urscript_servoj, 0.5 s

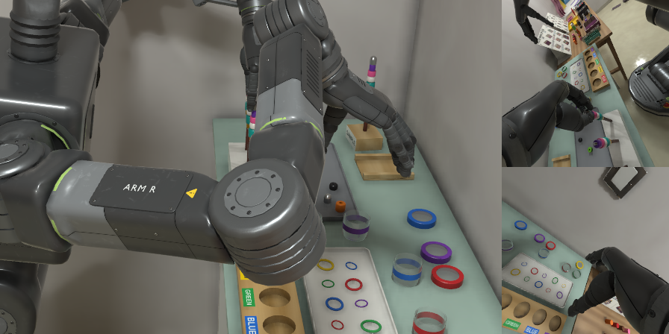R joints 110 35 -72 114 -107 101 -106, 471 -98 1054, 0 0 -100, 100 0 0, 96, tips 15 -12 123, 21 106 124, 4 106 125, -13 107 122, -28 104 102. L joints 138 82 -119 116 127 -72 -49, 367 290 961, 0 0 -100, -16 99 0, 4, tips 18 -37 124, 24 -55 125, 6 -57 126, -10 -42 58, -22 -41 52. Torso joints 207. Base. Camera 235 -1071 1584, 8 87 -48, 100 -7 4
servoj([1.9176, 0.6104, -1.2487, 1.9903, -1.8647, 1.7690, -1.8469]) # right
rq_move(0) # right
set_thumb([0.015, -0.012, 0.123]) # right
set_index([0.021, 0.106, 0.124]) # right
set_middle([0.004, 0.106, 0.125]) # right
set_ring([-0.013, 0.107, 0.122]) # right
set_little([-0.028, 0.104, 0.102]) # right
servoj([2.4002, 1.4226, -2.0779, 2.0260, 2.2210, -1.2578, -0.8632]) # left
rq_move(244) # left
set_thumb([0.018, -0.037, 0.124]) # left
set_index([0.024, -0.055, 0.125]) # left
set_middle([0.006, -0.057, 0.126]) # left
set_ring([-0.010, -0.042, 0.058]) # left
set_little([-0.022, -0.041, 0.052]) # left
set_torso([0.207])
set_base([0.000, 0.000, 0.0000])

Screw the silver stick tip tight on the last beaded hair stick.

servoj([2.4025, 1.4333, -2.0758, 2.0353, 2.2153, -1.2590, -0.8514]) # left
rq_move(248) # left
set_thumb([0.017, -0.037, 0.125]) # left
set_middle([0.007, -0.056, 0.126]) # left
set_ring([-0.010, -0.041, 0.059]) # left
set_little([-0.022, -0.040, 0.054]) # left
set_base([0.000, 0.000, 0.0001])
